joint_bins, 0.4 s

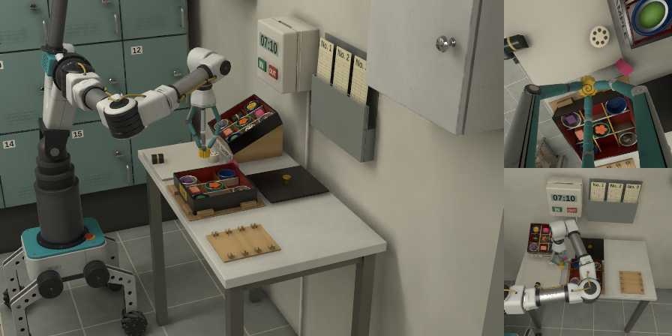R joints 98 86 -71 110 -85 104 -103, 443 -415 101, -1 0 -100, 60 -80 -1, 22, tips 0 -17 199, 15 9 199, -15 9 199. Torso joints 186. Base. Camera -275 -2468 1047, 36 83 -43, 92 -40 0

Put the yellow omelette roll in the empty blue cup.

144 130 111 110 124 127 206 11 128 128 128 128 128 128 128 128 128 129 128 128 128
